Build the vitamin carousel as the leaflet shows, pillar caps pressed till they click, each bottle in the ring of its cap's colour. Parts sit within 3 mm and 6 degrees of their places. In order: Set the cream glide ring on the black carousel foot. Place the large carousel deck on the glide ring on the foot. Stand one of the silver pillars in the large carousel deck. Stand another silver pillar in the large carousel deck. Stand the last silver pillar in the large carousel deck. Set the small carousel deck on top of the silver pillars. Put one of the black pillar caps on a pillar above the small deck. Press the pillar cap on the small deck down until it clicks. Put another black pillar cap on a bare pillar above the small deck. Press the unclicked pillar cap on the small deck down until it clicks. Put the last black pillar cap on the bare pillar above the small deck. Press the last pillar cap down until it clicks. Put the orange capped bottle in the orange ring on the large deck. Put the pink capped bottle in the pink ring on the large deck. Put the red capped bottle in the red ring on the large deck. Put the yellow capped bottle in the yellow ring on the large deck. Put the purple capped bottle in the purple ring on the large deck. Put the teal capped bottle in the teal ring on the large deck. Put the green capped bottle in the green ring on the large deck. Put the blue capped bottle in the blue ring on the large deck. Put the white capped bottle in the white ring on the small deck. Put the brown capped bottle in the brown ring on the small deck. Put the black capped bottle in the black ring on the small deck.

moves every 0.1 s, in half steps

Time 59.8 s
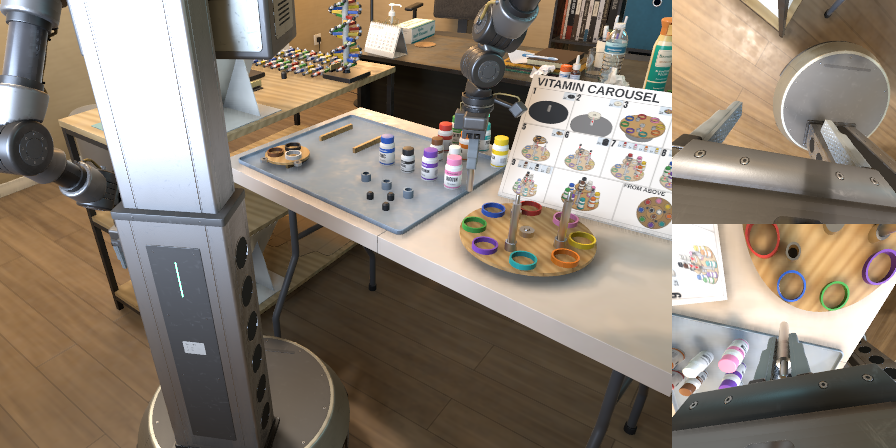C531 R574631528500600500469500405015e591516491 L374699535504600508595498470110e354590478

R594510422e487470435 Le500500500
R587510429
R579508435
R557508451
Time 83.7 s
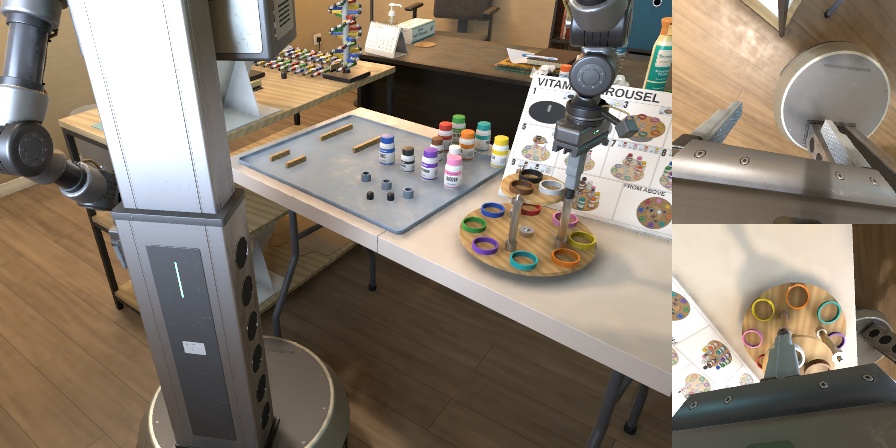C531 R608622483501600500424501435000e578504456 L374699535504600508595498470110e354591478

R499514502
R499518502e503514503
R499522502e503514503
R499524502501500503500e505514506
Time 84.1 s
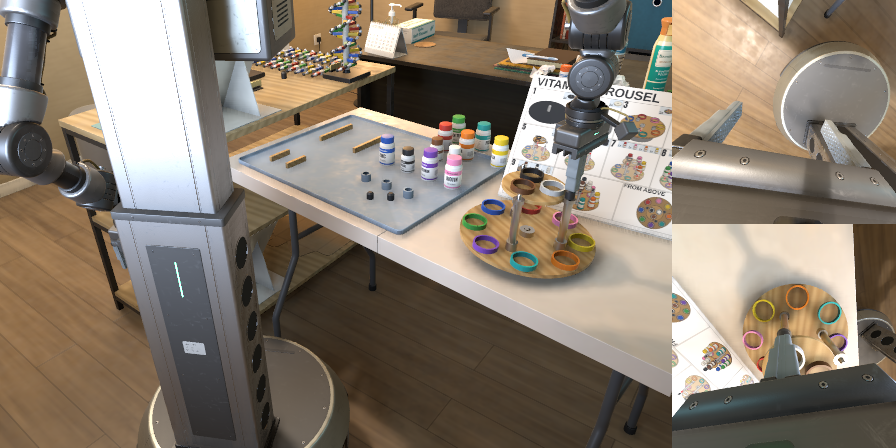C531 R608622482502600500424501435000e578505456 L374699536504600508595498469110e354591478

R499528504e508516509
hold
R498528506
hold
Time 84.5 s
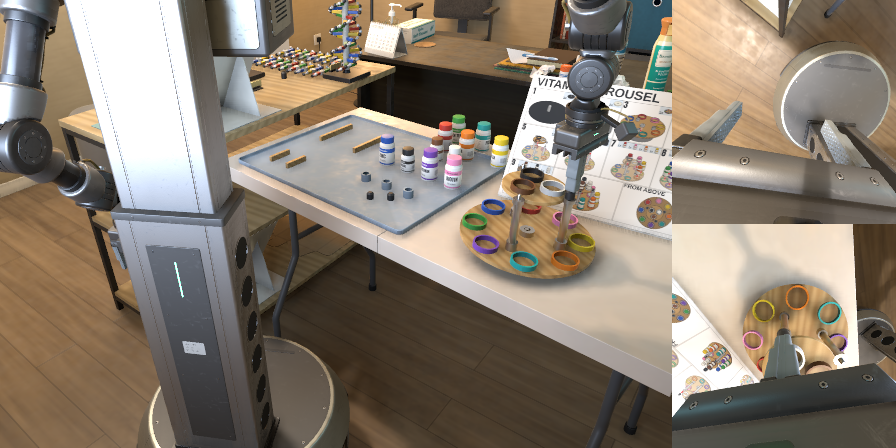C531 R608622482502600500424501435000e578505456 L374700535504600508595498469110e354590479

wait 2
R498530506
R498534506
R498536506
R498538506
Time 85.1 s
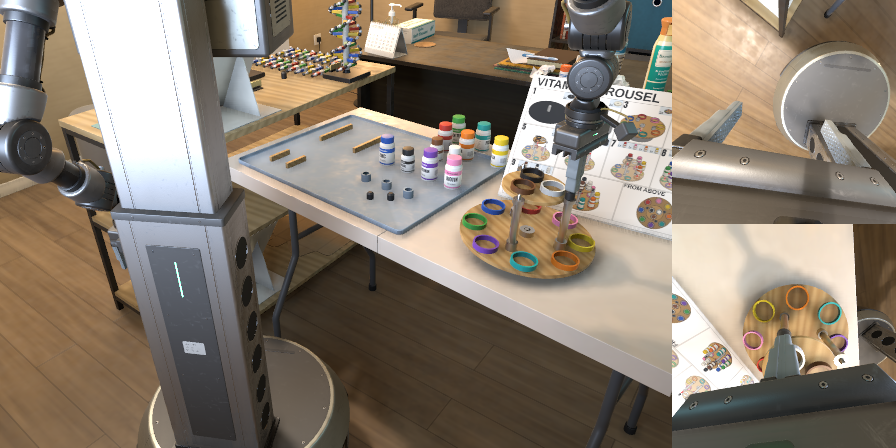C531 R608623482502600500424502435000e578505456 L374700535505600508595498469110e354590479

hold
hold
hold
R498528508
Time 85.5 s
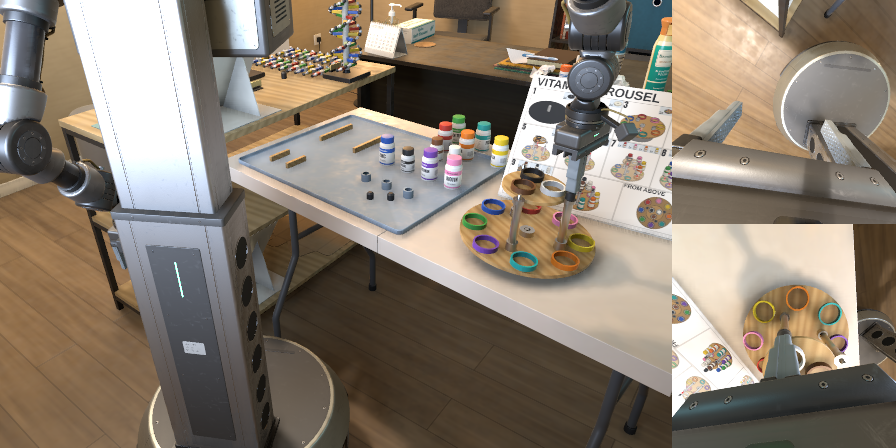C531 R608623482502600500424502436000e578505456 L374700535505600508595498469110e354590479

R498518508
R498504508
R495488509
R485472514501496503500
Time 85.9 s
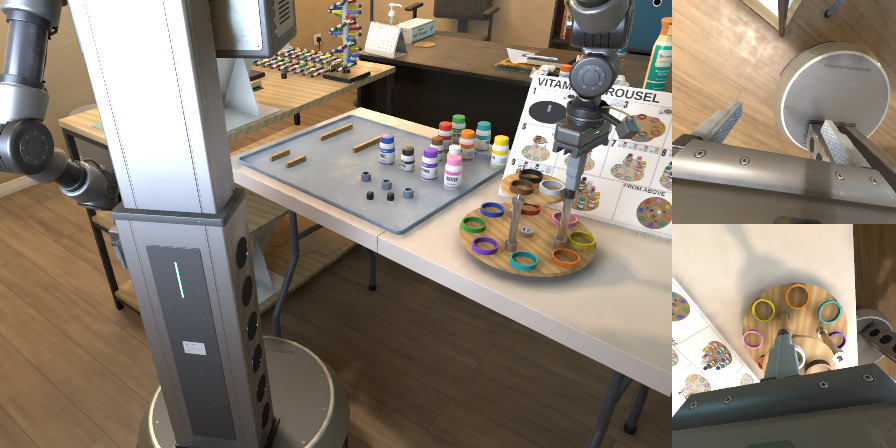C531 R608621483500600500424500435000e578504456 L374699535504600508595499470110e354590479

R469462524500490500500
R444470545500482500500
R424490562500476500500e501496503
R412508575500474500500
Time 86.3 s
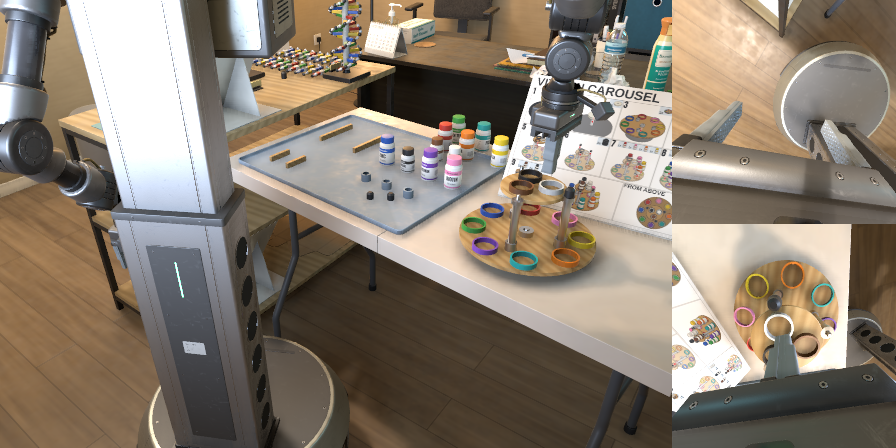C531 R597617492501600500432501426000e577501455 L374699535504600508595498470110e354590479

R408520578500472500533
R408526578499470502500
R406532578499470502500
R408536578500470500500
